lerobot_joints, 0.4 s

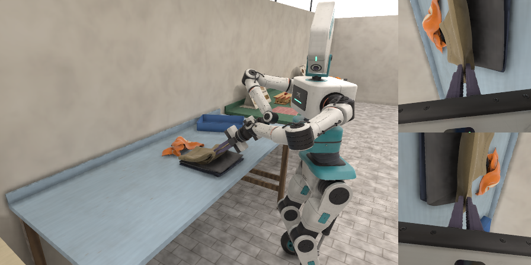R joints 104 2 -122 118 -117 100 -117, 441 -114 932, 63 -44 -64, 52 -37 77, 8. L joints 80 43 -98 114 35 -45 -31, 555 51 931, 63 -44 -64, -53 36 -77, 7. Torso joints 377. Base. Camera 617 1299 1486, 2 -94 -34, -100 -2 -1
{"right_j1.pos": 104.4, "right_j2.pos": 2.3, "right_j3.pos": -122.4, "right_j4.pos": 118.5, "right_j5.pos": -116.8, "right_j6.pos": 99.8, "right_j7.pos": -116.8, "right_grip.pos": 6, "left_j1.pos": 79.9, "left_j2.pos": 43.1, "left_j3.pos": -97.9, "left_j4.pos": 113.8, "left_j5.pos": 35.3, "left_j6.pos": -44.5, "left_j7.pos": -30.9, "left_grip.pos": 6, "t1.pos": 376.7, "forward.pos": 0.0, "left.pos": 0.0, "turn_left.pos": 0.0}

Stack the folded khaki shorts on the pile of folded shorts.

{"right_j1.pos": 99.4, "right_j2.pos": -1.7, "right_j3.pos": -125.4, "right_j4.pos": 116.1, "right_j5.pos": -119.1, "right_j6.pos": 99.8, "right_j7.pos": -112.5, "right_grip.pos": 5, "left_j1.pos": 74.3, "left_j2.pos": 44.7, "left_j3.pos": -98.4, "left_j4.pos": 114.3, "left_j5.pos": 28.0, "left_j6.pos": -42.8, "left_j7.pos": -28.7, "left_grip.pos": 4, "t1.pos": 376.8, "forward.pos": 0.0, "left.pos": 0.0, "turn_left.pos": 0.0}
